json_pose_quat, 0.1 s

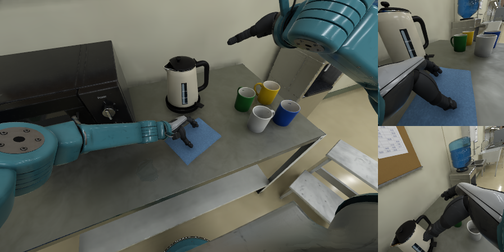R 498 -325 391, 80 27 -53, 31 -95 -1, 96, tips 15 -12 123, 21 106 124, 4 106 125. L 502 -182 26, -25 -55 -80, -83 54 -11, 84, tips 15 3 124, 21 -96 125, 4 -96 125. Camera 143 -28 550, 60 -23 -77, -36 -93 0
{"right": {"position": [0.498, -0.325, 0.391], "rotation": [0.082, -0.865, -0.137, -0.477], "gripper": 0.096, "thumb": [0.015, -0.012, 0.123], "index": [0.021, 0.106, 0.124], "middle": [0.004, 0.106, 0.125]}, "left": {"position": [0.502, -0.182, 0.026], "rotation": [0.249, 0.435, -0.843, 0.195], "gripper": 0.084, "thumb": [0.015, 0.003, 0.124], "index": [0.021, -0.096, 0.125], "middle": [0.004, -0.096, 0.125]}}

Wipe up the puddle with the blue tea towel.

{"left": {"position": [0.503, -0.183, 0.018], "rotation": [0.248, 0.436, -0.843, 0.195]}}
